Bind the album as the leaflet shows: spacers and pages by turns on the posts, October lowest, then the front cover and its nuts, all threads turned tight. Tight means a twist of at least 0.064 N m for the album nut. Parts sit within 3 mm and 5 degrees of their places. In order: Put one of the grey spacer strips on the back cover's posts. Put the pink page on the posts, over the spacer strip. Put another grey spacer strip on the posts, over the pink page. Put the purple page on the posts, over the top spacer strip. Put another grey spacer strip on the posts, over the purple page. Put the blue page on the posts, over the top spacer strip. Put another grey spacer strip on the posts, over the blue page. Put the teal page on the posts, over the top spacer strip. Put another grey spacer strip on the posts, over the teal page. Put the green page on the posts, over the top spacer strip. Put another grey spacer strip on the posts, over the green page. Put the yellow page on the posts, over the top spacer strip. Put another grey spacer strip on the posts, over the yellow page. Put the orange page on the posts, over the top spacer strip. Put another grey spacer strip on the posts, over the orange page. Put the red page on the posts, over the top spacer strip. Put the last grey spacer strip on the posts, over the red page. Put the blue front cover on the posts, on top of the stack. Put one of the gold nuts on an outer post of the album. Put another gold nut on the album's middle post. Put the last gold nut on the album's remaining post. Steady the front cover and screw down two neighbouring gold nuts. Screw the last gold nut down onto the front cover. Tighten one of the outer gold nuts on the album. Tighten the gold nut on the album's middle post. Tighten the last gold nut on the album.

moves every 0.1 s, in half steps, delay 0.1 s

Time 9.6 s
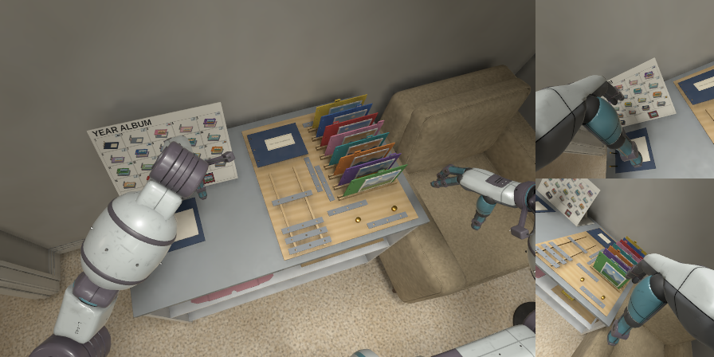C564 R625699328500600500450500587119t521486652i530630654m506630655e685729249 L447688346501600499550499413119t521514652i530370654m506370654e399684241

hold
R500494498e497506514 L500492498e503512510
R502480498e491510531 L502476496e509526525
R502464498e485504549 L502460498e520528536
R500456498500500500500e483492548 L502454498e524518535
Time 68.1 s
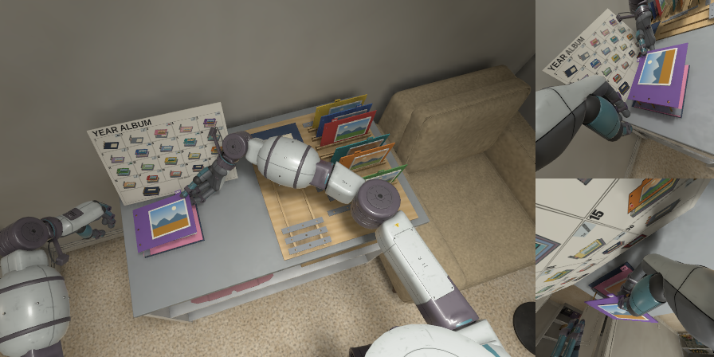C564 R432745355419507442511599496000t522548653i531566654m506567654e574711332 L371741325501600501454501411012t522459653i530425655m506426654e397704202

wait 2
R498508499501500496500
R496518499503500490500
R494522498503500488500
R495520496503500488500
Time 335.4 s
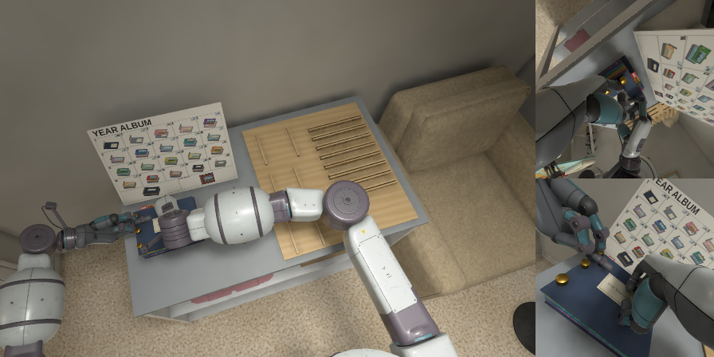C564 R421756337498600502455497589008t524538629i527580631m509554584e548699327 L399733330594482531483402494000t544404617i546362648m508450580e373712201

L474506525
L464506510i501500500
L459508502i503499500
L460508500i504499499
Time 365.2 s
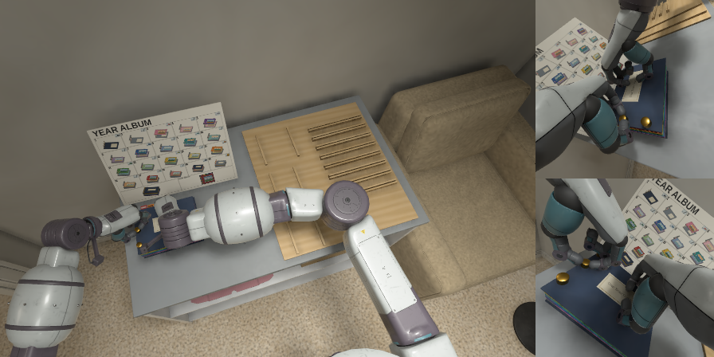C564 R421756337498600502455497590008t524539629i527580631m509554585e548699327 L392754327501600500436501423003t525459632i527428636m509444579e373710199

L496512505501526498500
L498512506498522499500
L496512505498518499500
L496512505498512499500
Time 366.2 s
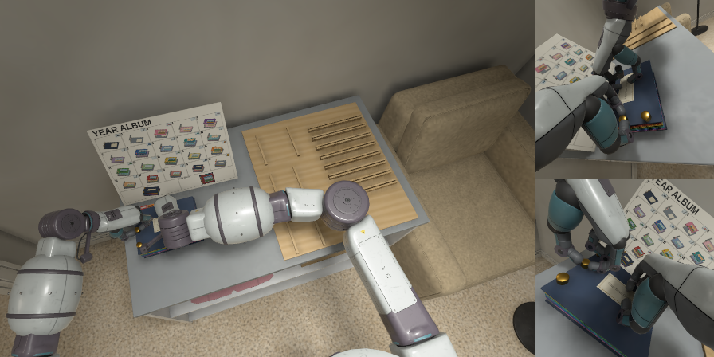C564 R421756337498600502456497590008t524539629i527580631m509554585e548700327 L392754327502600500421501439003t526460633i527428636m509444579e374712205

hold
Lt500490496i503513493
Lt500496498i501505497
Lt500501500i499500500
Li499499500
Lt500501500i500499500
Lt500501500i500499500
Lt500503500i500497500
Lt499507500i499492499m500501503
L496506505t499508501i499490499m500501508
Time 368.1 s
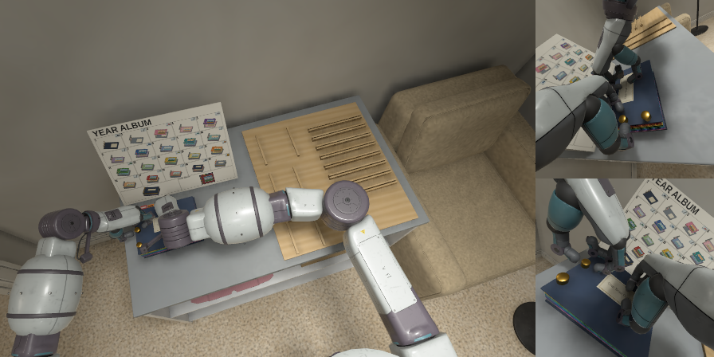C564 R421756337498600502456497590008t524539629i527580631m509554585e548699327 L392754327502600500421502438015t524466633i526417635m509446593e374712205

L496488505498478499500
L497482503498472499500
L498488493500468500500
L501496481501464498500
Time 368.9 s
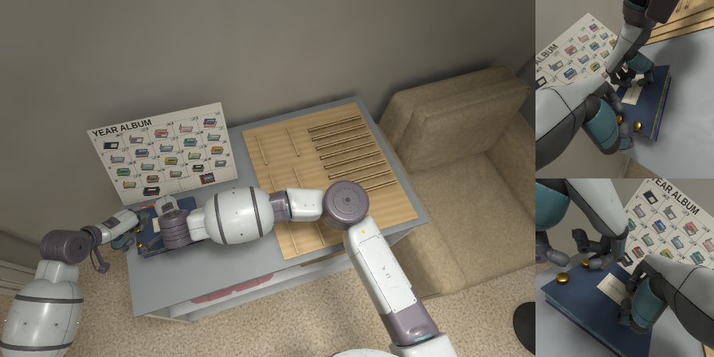C564 R421756337498600502455497590008t524539629i527580631m509554585e548700327 L394750320501600500456501410015t524466633i526417635m509446593e372710190

L503512475500466500500
L502518484501468498500
L500524494499474497500
L498526499498480499500
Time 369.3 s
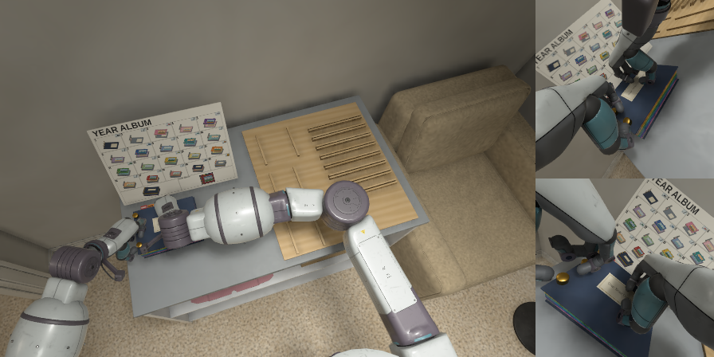C564 R421756337498600502456497590008t524539629i527580631m509554585e548700327 L395752315502600501479501402015t524466633i526417635m509446593e372709180

L497524503500486500500
L496518505500490500500
L494512504
hold
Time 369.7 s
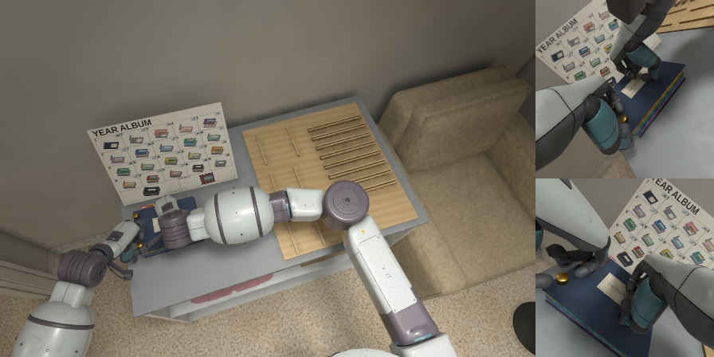C564 R421756337498600502456497590008t524539629i527580631m509554585e548699327 L395755314502600501489501401015t524466633i526417635m509446593e372709178

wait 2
Lt500498500i501503500
Lt500496500i501505500
Lt500496500
Li500505500
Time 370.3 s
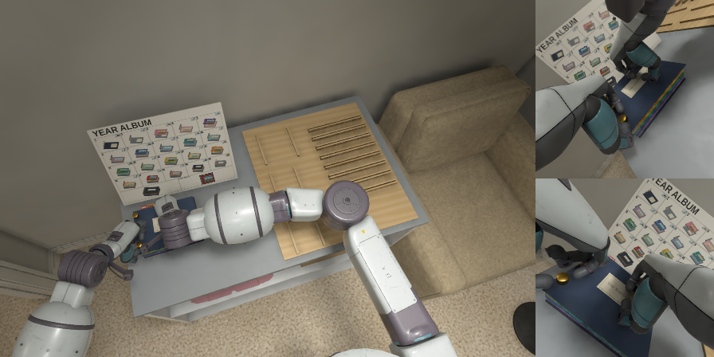C564 R421756337498600502455497590008t524539629i527580631m509554585e548699327 L395755314502600501489501401012t524465633i526419635m509446593e372710178

Lt500498500i500505500
Li501505500
Lt500498500i501505500
Lt500500499i500502499
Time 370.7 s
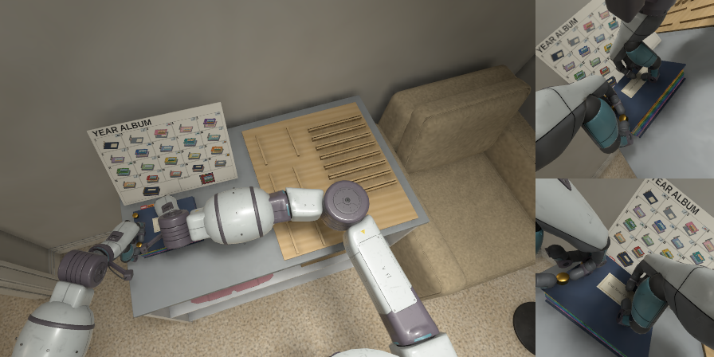C564 R421756337498600502455497590008t524539629i527580631m509554585e548699327 L395755314502600501489501401006t524462634i527425635m509446593e372710178

Lt501494497i501506497m500500497
Lt501489494i502511493m500501496
L496506505498504499500t501486494i502513493
L496506505500510500500t501486494i502514493m500500496
L496506505500516500500i503514493m500500496
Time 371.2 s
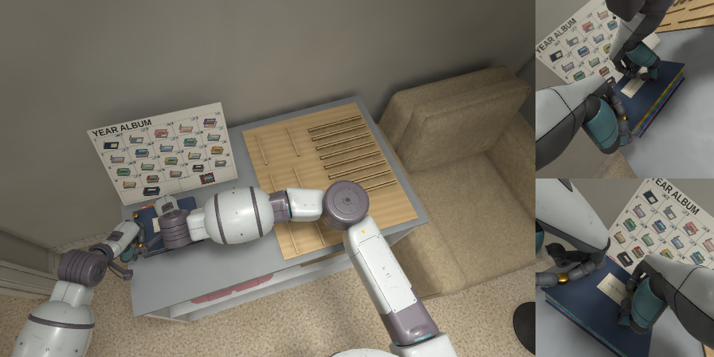C564 R421756337498600502455497590008t524539629i527580631m509554585e548699327 L395755314502600500487500401002t525459632i527427635m509447589e372710178

L496506505500522500500m500500496e499494508
L498506506498528499500m500500496
L498508506498530499500
L498508506499530497500m500500496
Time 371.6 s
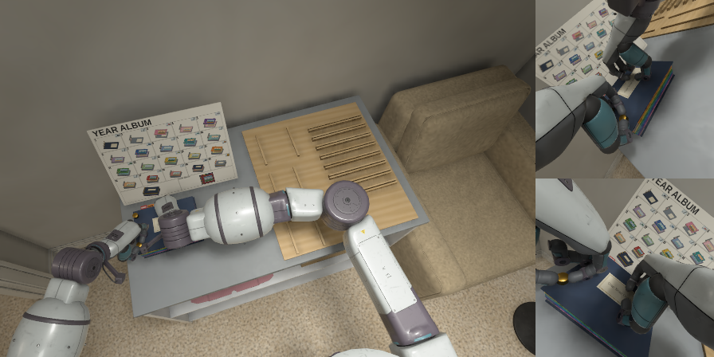C564 R421756337498600502455497590008t524539629i527580631m509554585e548700327 L395755314501600500470501405002t525459632i528427635m509446584e372709179

L498508506501528498500
L498508506500528500500m500499497
L498508506498530499500
L498510506498530499500
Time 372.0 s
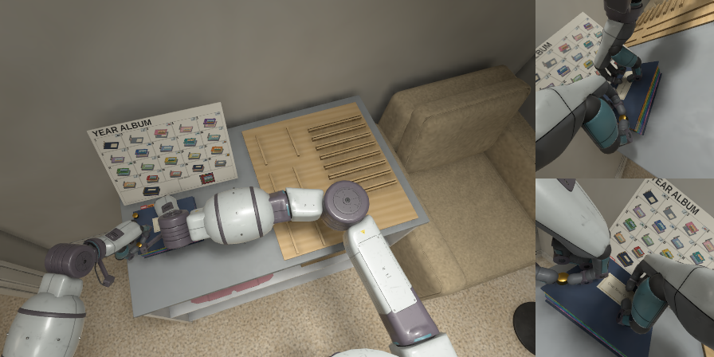C564 R421756337498600502456497590008t524539629i527580631m509554585e548700327 L395755315501600501450502413002t525459632i528427635m509445580e372710182

L498510506498530499500m500499499
L498510506498530499500
L498510506498530499500
L498510506498526499500
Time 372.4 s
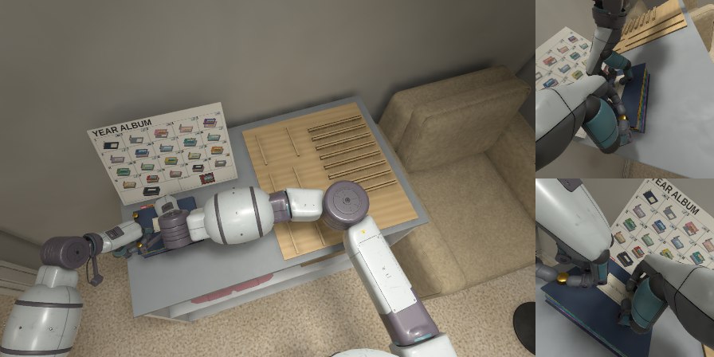C564 R421756337498600502456497590008t524539629i527580631m509554585e548700327 L396755315502600501432502426003t525459632i528427635m509444579e372710187

L498510506498522499500e501498522
L498510506498518499500e501498515
L498510506498512499500e500496511
L496510505498508499500e500502511
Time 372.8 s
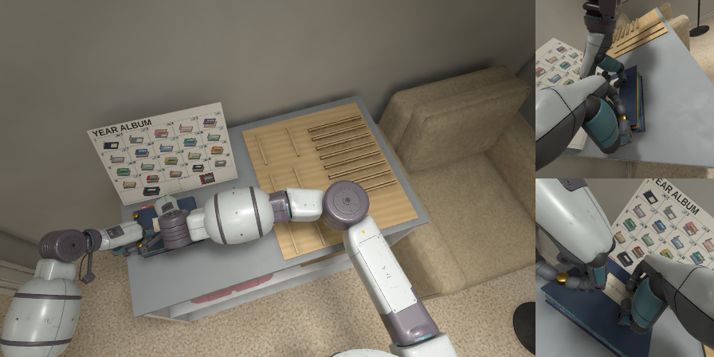C564 R421756337498600502456497590008t524539629i527580631m509554585e548699327 L396755315502600501422502437003t526460633i528427635m509444579e372710191

Le501504504
hold
hold
hold
Lt500492497i501508496
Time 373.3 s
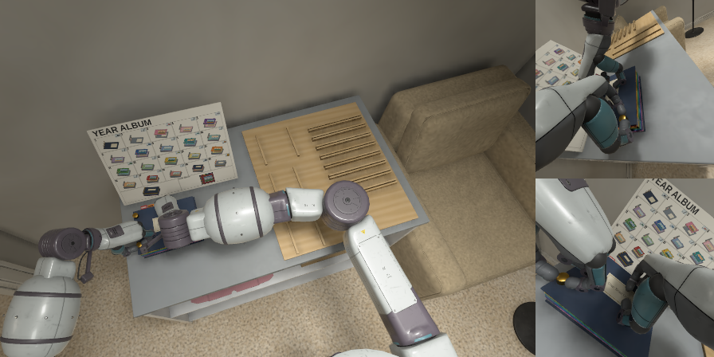C564 R421756337498600502456497590008t524539629i527580631m509554585e548699327 L396755315502600500421502439003t526460633i528427635m509444579e372711192

Lt500499500i500501500
Lt500501500i500499500
hold
Lt500501500i500499500
Lt500501500i500499500
Lt500505501i500495500
Lt499508500i499490499m500501506
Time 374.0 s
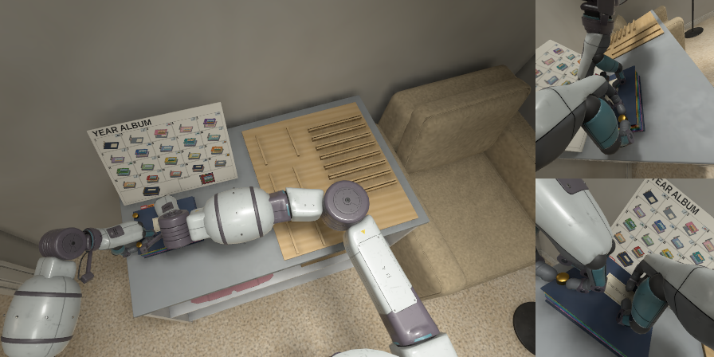C564 R421756337498600502456497590008t524539629i527580631m509554585e548699327 L396755315502600500421502439007t527462633i528425636m509444579e372711192

Lt498506500i498493500m500500507
Lt498502500m500500507
Lt499498500m500500507
Lm500501506
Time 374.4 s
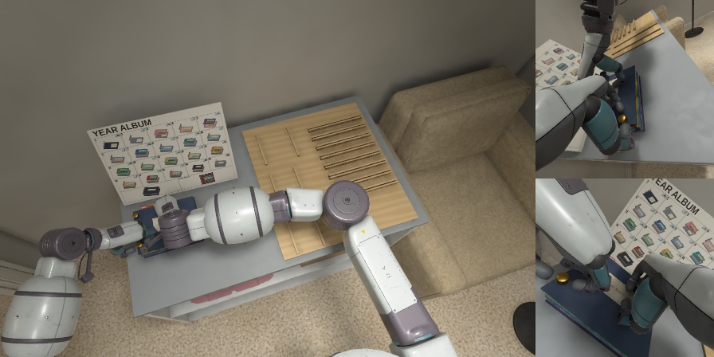C564 R421756337498600502456497590008t524539629i527580631m509554585e548699327 L396755315502600500421502439016t525468633i526417635m509445586e372711192

Lm500501505
hold
hold
Rt500497504i499502504m500500501 Lt499504500i499497499
Rt500495504i499504504m500500503 Li499496499
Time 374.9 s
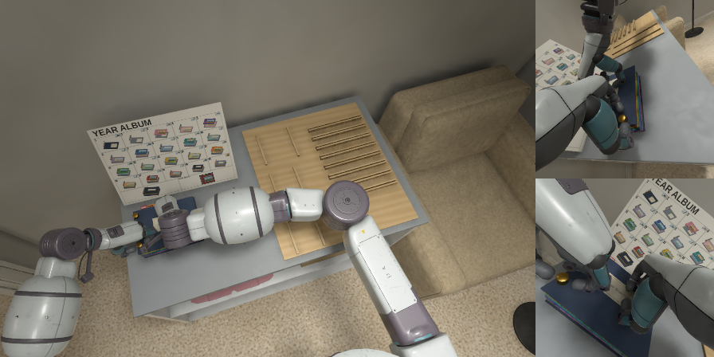C564 R421756337498600502456497590008t524539629i527580631m509554585e548699327 L396755315502600500421502439014t525466633i526417635m509446592e372711192

Rt500494503i499506504m500500506 Lt500503500
Ri499507504m500500506 Li500498500
Rt500491505i498508505
Rt500489506i498509506m500500502
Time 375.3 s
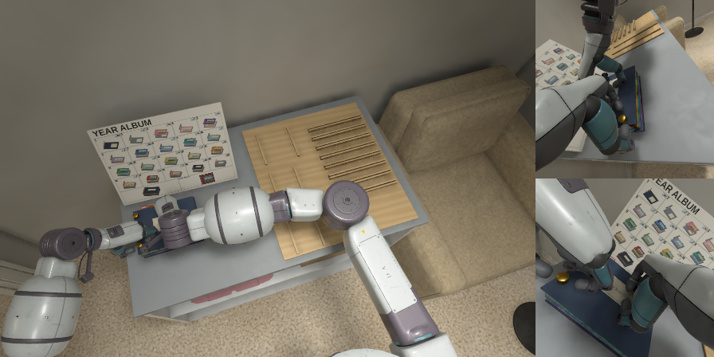C564 R421756337498600502455497589009t524538628i527580630m509554592e548699327 L396755315502600500421502439020t524470633i525413635m509446592e372711192

R499536502t500487507i498511507 L496498505
R499520502t500486507i498512508 L496478505
R502496501t500485507i497513507 L490456503
R506468500t500486506i497513506 L477438498
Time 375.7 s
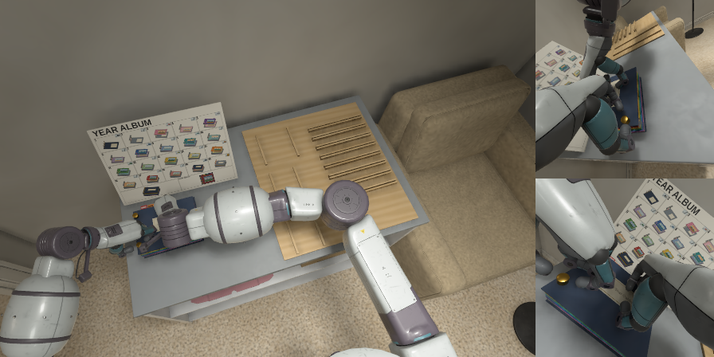C564 R421755337499600501455499589017t524531632i526583634m509554593e548699327 L395751315502600500421502439020t524470633i525413635m509446592e372710193

R523448502i498510504e519468505 L459430489
R552438498t500503499i500500499e548460513 L445432482e499478496
R577442494t500508497i501494497e570464519 L444444479
R583448494t500508497i501493497e576470519 L452454485
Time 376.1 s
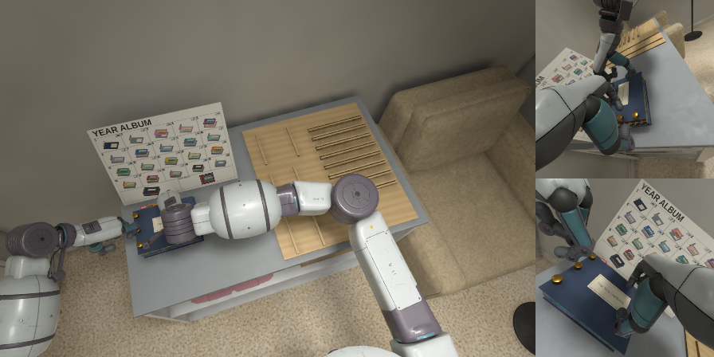C564 R428745337499600501455499589030t524523636i524593638m509554593e554693328 L386737312503600501421502439020t524470633i525413635m509446592e372707193

R580454495i501495498e573476516 L465470491
R574460495e570478513 L474484495
R565462496e563474508 L484490496
R553472496
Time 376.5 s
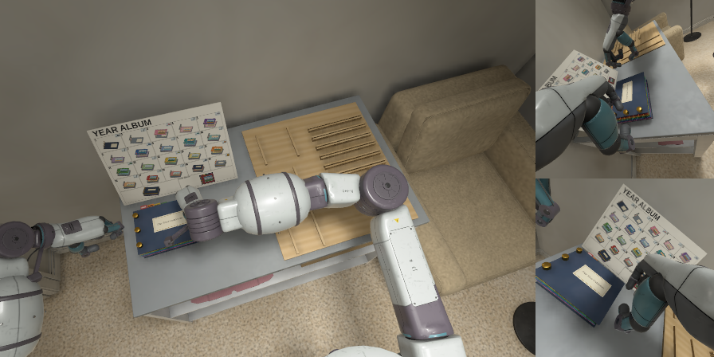C564 R445735335499600501455498589021t524529634i525587635m509554593e570688332 L379731310503600500421502439020t524470633i525413635m509446592e372705193

R537478498
R524488498
R513494498
hold
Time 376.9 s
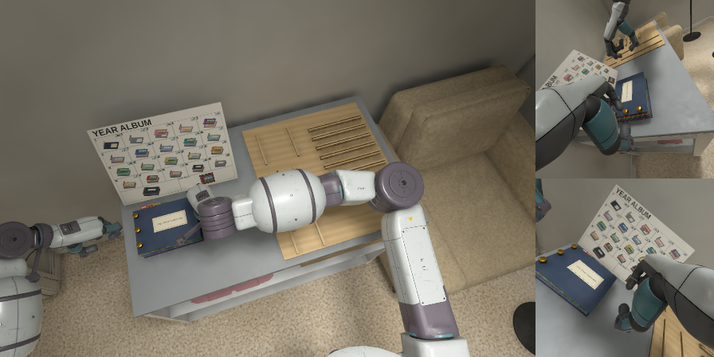C564 R452731335499600501455499589021t524529634i525587635m509554593e578685333 L379731310502600500421502439020t524470633i525413635m509446592e372705193

R502500501500500500500
hold
hold
hold
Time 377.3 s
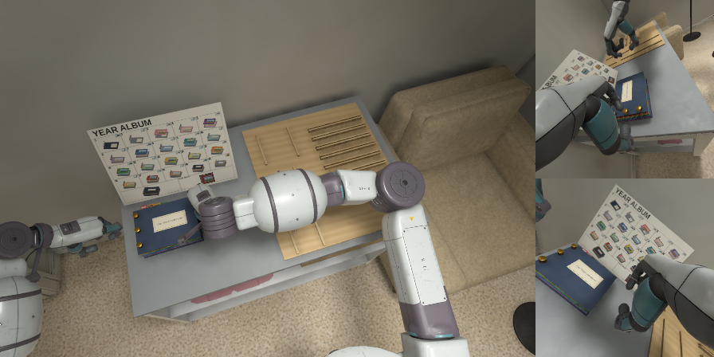C564 R453731335499600501455499589021t524529634i525587635m509554593e579685333 L379731310502600500421502439020t524470633i525413635m509446592e372705193

L500500500
L501498498
L503496497
L503496497
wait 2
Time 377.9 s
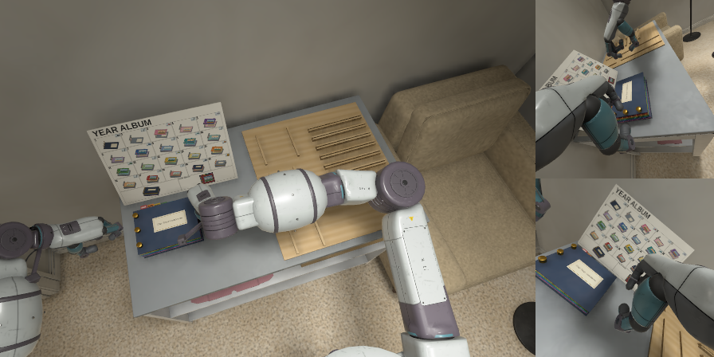C564 R453731335499600501455499589021t524529634i525587635m509554593e579685333 L379730310502600500421502439020t524470633i525413635m509446592e372705192

hold
hold
hold
hold
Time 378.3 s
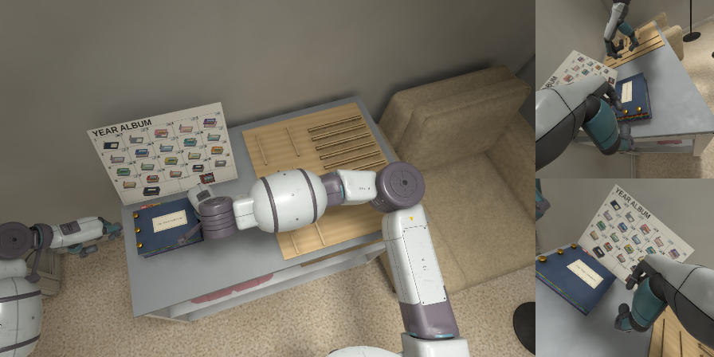C564 R453731335499600501455499589021t524529634i525587635m509554593e579685333 L379730310502600500421502439020t524470633i525413635m509446592e372705192

hold
hold
hold
hold
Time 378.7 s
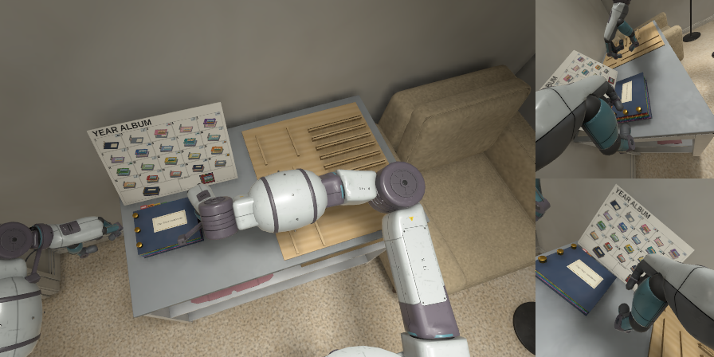C564 R453731335499600501455499589021t524529634i525587635m509554593e579685333 L379730309502600500421502439020t524470633i525413635m509446592e372705192

done
